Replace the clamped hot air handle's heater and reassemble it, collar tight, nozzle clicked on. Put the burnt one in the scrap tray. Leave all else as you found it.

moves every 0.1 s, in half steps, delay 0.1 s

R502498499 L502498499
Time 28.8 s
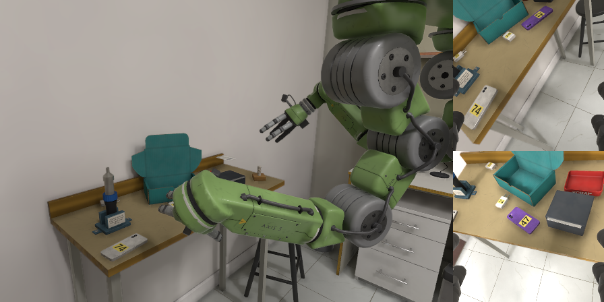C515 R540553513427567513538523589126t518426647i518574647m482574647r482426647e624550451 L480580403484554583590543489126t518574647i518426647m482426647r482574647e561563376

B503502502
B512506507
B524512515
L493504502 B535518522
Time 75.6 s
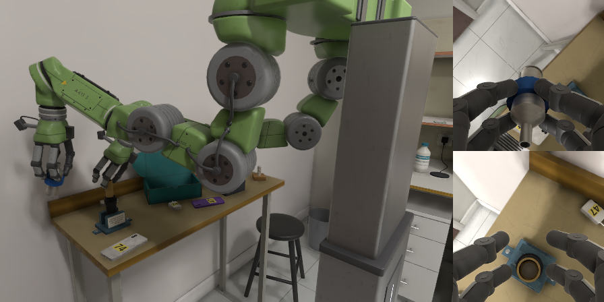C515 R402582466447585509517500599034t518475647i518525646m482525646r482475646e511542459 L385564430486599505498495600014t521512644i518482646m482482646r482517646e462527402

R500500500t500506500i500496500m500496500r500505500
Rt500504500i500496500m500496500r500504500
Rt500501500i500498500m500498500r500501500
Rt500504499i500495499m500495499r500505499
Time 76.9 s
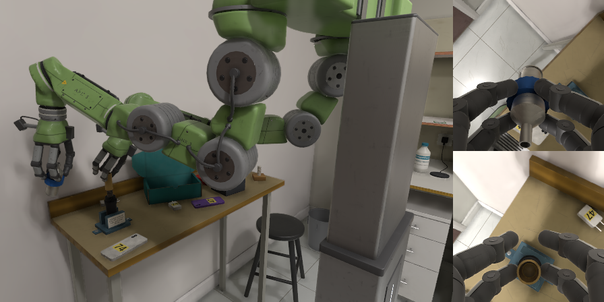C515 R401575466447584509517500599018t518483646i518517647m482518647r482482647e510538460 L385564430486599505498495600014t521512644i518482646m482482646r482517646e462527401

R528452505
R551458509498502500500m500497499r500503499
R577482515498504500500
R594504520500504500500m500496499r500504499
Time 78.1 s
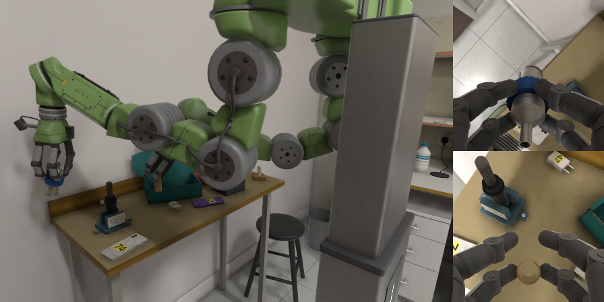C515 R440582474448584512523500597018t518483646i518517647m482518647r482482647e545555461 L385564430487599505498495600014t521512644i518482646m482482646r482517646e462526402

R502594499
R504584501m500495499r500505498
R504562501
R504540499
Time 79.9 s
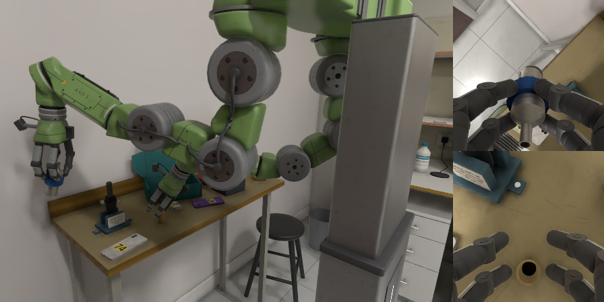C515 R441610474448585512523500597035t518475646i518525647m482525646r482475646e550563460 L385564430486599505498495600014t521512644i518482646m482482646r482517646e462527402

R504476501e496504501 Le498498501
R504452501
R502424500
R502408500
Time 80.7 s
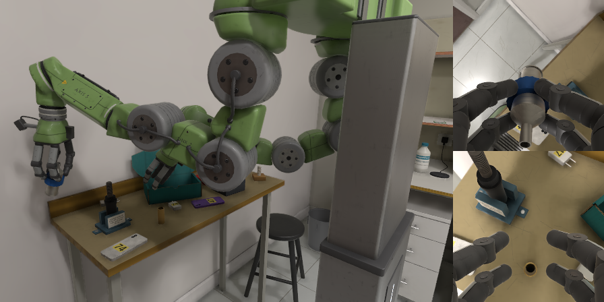C515 R439582474447584512523500597035t518475646i518525647m482525646r482475646e545557461 L385564430486599505498495600014t521512644i518482646m482482646r482517646e462526402

R420442484500496506500
R408460481500494508500
R402472479502494509500
R402482479502496509500
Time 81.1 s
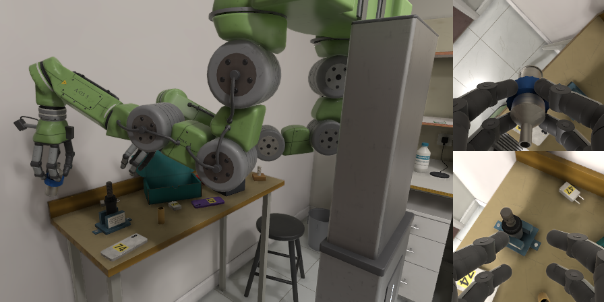C515 R420571470444582511519501598035t518475646i518525647m482525646r482475646e530548461 L385565430486599505498495600014t521512644i518482646m482482646r482517646e462526402

R412508482502496509500
R429536486502496509500
R461564492
R488576497
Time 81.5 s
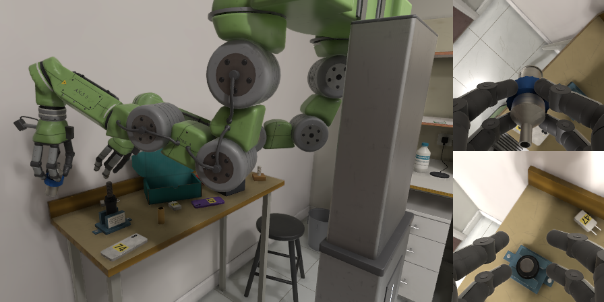C515 R402574467440580510517500599035t518474646i518525647m482525646r482475646e516542459 L385565430486599505498495600014t521512644i518482646m482482646r482517646e462526402

R504568499
R506546500
R504522501
hold
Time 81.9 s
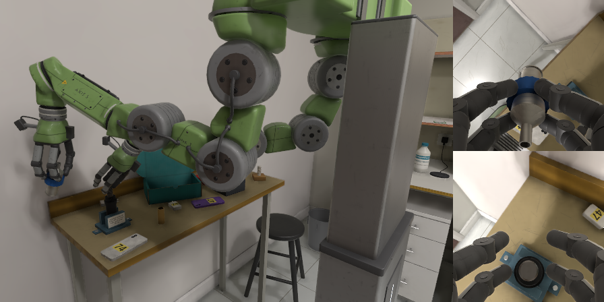C515 R402587466440579510517500599035t518474646i518525647m482525646r482475646e517547459 L385564430486599505498495600014t521512644i518482646m482482646r482517646e462526402

hold
hold
hold
R504498499m500491500r500509500
Rm500482495r500518495
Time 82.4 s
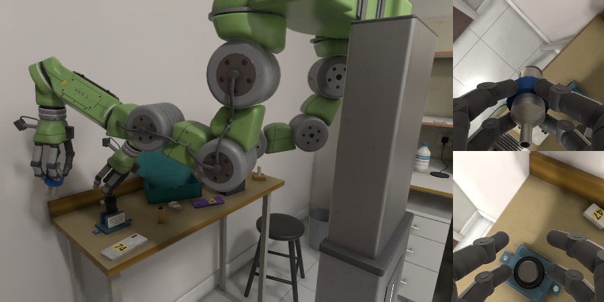C515 R402587467439579510517500599035t518474646i518525647m482525646r482475646e517547459 L385565430486599505498495600014t521512644i518482646m482482646r482517646e462526402

Rm500481493r500519493
Rm500482492r500518492
Rm500482491r500518491
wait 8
R502492499
R502488499
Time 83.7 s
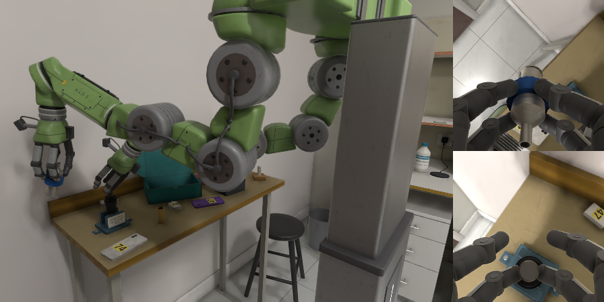C515 R402587466439579510517500599035t518474646i518525647m482514644r482487644e517547459 L385565430486599505498495600014t521512644i518482646m482482646r482517646e462526402

R502484499
R502480500
R502476500
R504476499
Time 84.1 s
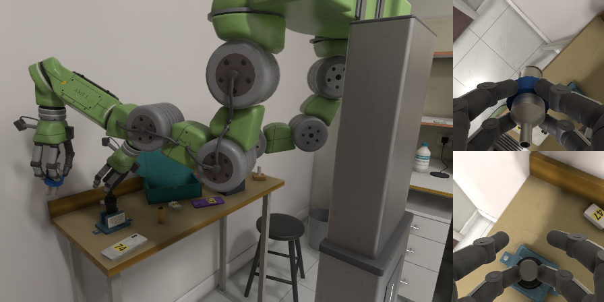C515 R401586466440579510517500599035t518474646i518525647m482514644r482486644e517546459 L384565430487599505498495600014t521512644i518482646m482482646r482517646e462526401

R506472500
R508482500
R504488501
R502494500
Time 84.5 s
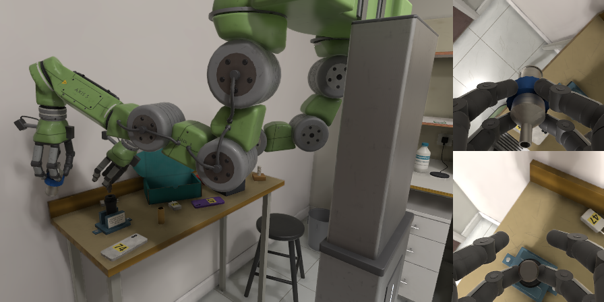C515 R402581466439579510517500599035t518474646i518525647m482514644r482487644e516545459 L385564430486599505498495600014t521512644i518482646m482482646r482517646e462526402

hold
hold
hold
hold
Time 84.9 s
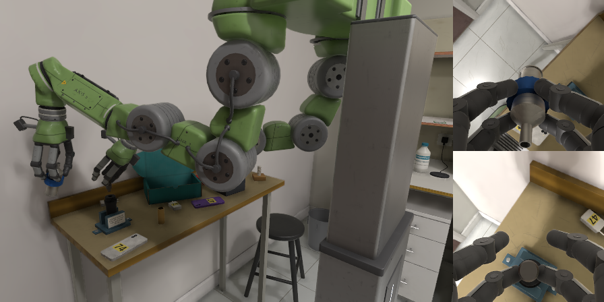C515 R401581466439579510517500599035t518474646i518525647m482514644r482487644e516545459 L385565430487599505498495600014t521512644i518482646m482482646r482517646e462526402

hold
hold
R502500500
hold
R504498501
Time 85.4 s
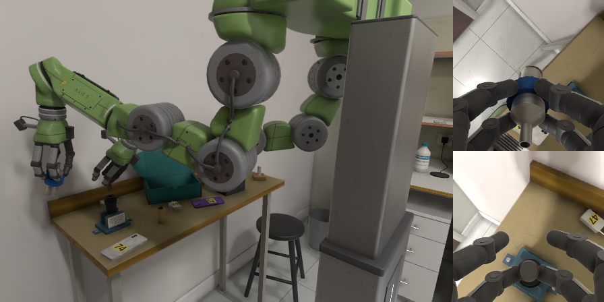C515 R401581466439579510517500599035t518474646i518525647m482514644r482487644e516545459 L385565430486599505498495600014t521512644i518482646m482482646r482517646e462526402

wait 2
R516490517498502500500e506490508
R530484538499506498500
R545474561499510496500
R556472574498514493500
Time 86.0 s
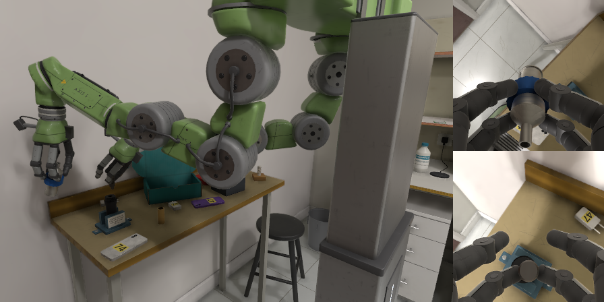C515 R404579470440579511519501598035t518474646i518525647m482514644r482487644e518544461 L385564430487599505498495600014t521512644i518482646m482482646r482517646e463525401

R560462583498516493500
R562462588498516491500
R562462588498516491500
R563462586498516493500
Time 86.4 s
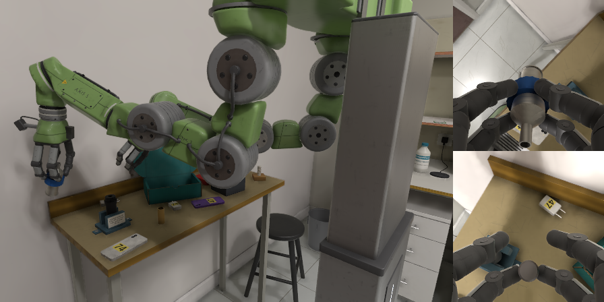C515 R416573487445582515529501596035t518474646i518525647m482514644r482487644e524543466 L385565430487599505498495600014t521512644i518482646m482482646r482517646e463526401

R563464586500516494500
R562462588500514494500
R562462588498512493500
R562462588498510493500
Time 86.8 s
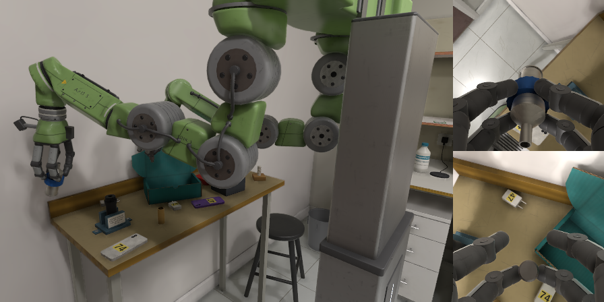C515 R429565505451585520539501592035t518474646i518525647m482514644r482487644e529541472 L385565430487599505498495600014t521512644i518482646m482482646r482517646e462526401

R563464586498508491500
R563464586496508491500e507478539
R563464586496508493500e504480540
R562462588498510493500
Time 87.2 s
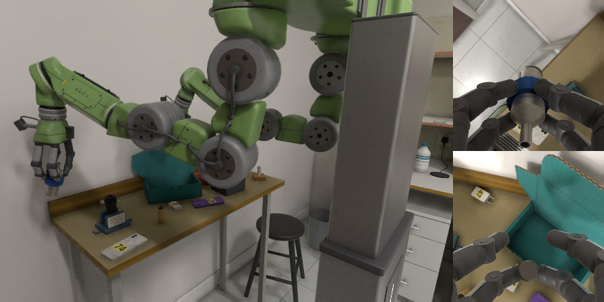C515 R444557525457588521545501589035t518474646i518525647m482514644r482487644e532536481 L385565430487599505498495600014t521512644i518482646m482482646r482517646e462526401

R563464586498510493500
R563466586498508493500
R564478588498510493500
R566486589498510493500
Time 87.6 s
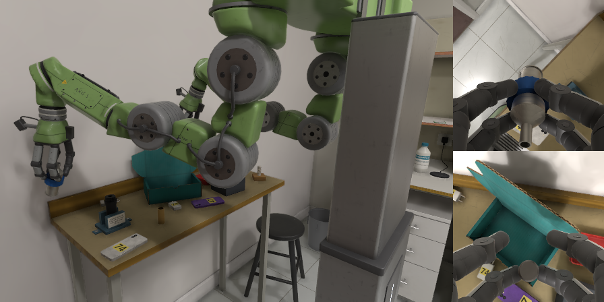C515 R455551541462590521550501587035t518474646i518525647m482514644r482487644e534531488 L385565430486599505498495600014t521512644i518482646m482482646r482517646e463526401

R564498588498512493500
R563512586498512493500
R556542574497512495500e510514535 Le498498501
R546568561497512495500
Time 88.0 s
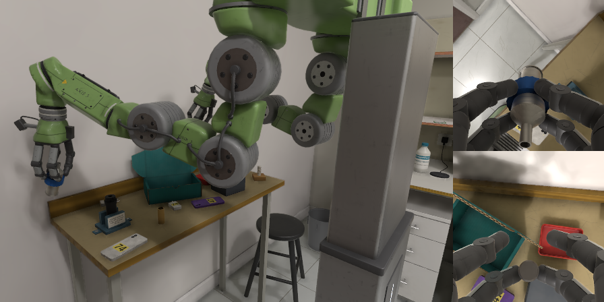C515 R470552562469593521558501582035t518474646i518525647m482514644r482487644e537528498 L385564431486599505498495600014t521512644i518482646m482482646r482517646e463526401

R540586553499512496500
R536590546499512498500
R530598536500510498500
R522602526500506498500
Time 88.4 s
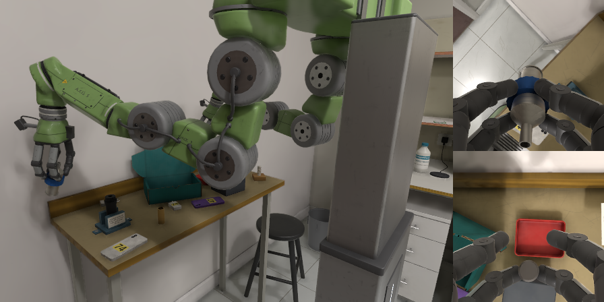C515 R477568573473594522564501577035t518474646i518525647m482514644r482487644e540534501 L385564431486599505498495600014t521512644i518482646m482482646r482517646e463525401

R513602514500504500500
R507598504
R502582499
R501558496
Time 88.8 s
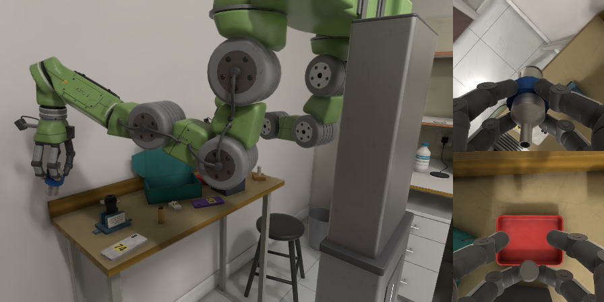C515 R480589577474594522567501575035t518474646i518525647m482514644r482487644e542542501 L385564431486599505498495600014t521512644i518482646m482482646r482517646e463526401

R500528498
hold
hold
hold
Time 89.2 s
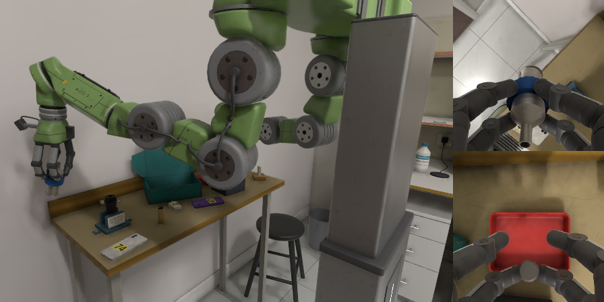C515 R480597577474594522566501575035t518474646i518525647m482514644r482487644e542546501 L385564431486599505498495600014t521512644i518482646m482482646r482517646e463525401

hold
hold
R500498498
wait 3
R500518502499500498500
R495538505497500495500
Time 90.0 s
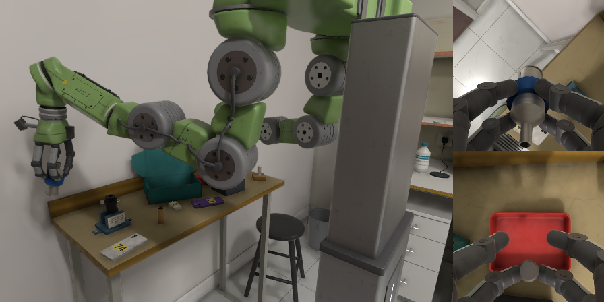C515 R480599577475594522567500575035t518474646i518525647m482514644r482487644e542546501 L385564430486599505498495600014t521512644i518482646m482482646r482517646e463525401

R494554507495498495500
R494558507497498495500
R499550504499500498500
R500532500
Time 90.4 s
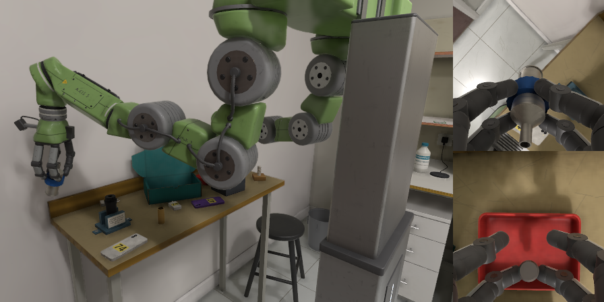C515 R478611578478596519566500575035t518474646i518525647m482514644r482487644e539546504 L385565431486599505498495600014t521512644i518482646m482482646r482517646e463526401

R500516500501500502500
R498510501503500503500
R495508505506500508500
R493510504511500513500
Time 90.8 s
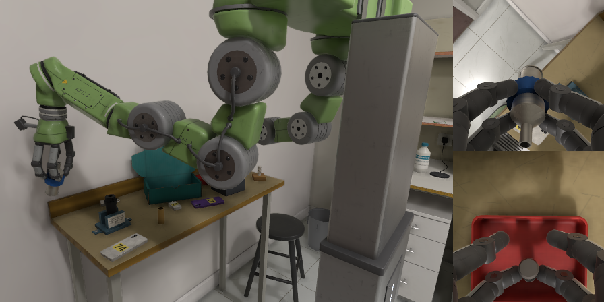C515 R477613579476595521566500575035t518474646i518525647m482514643r482487643e539548504 L385564430486599505498495600014t521512644i518482646m482482646r482517646e463525401

R495514505515500520500
R500516502521500524500
R504514499522500526500
R505512497521500524500
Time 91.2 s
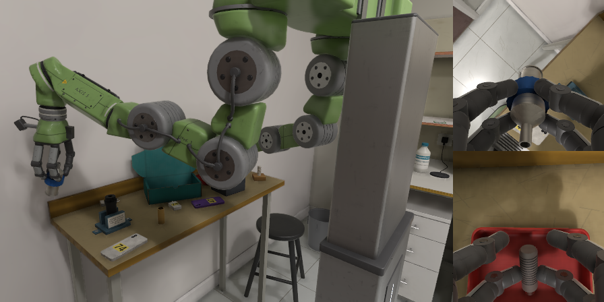C515 R476615580462586533566500575035t518474646i518525647m482514643r482487643e545556497 L385564430486599505498495600014t521512644i518482646m482482646r482517646e463525401

R505506497515500516500
R503504497
hold
hold
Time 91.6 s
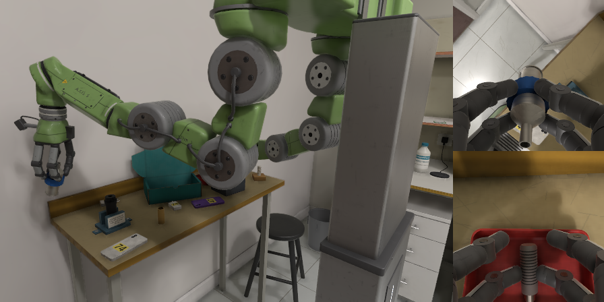C515 R476615580456581539566500575035t518474646i518525647m482514643r482487643e548560493 L385564430486599505498495600014t521512644i518482646m482482646r482517646e463525401

Rm500510499r500490499
Rm500508498r500492498
Rm500508498r500492498
Rm500506501r500494501
